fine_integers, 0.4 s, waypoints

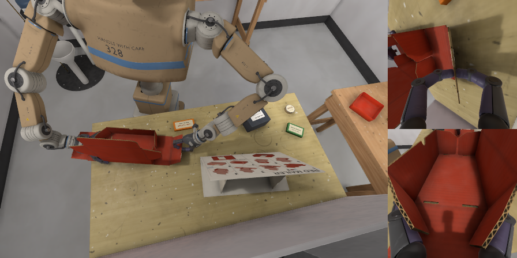R 382 -123 14, -17 87 -47, 98 19 -1, 126, tips 0 -87 138, 0 79 141. L 340 217 43, 19 -60 -78, 1 80 -60, 0, tips 0 12 129, 0 -3 129. Base. Camera 595 296 889, -40 -2 -91, -16 99 5
38180,-12325,1422,-13840,-16630,-8209,12610,0,-8682,13787,0,7928,14108,33990,21694,4288,-700,28038,-9451,0,0,1238,12943,0,-312,12946,0,0,0

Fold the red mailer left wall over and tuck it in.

38241,-12393,1292,-13840,-16714,-8304,12610,0,-5489,14843,0,3256,14878,34063,20755,6911,-760,28522,-8099,56,0,489,12520,0,795,12266,2,-6,0
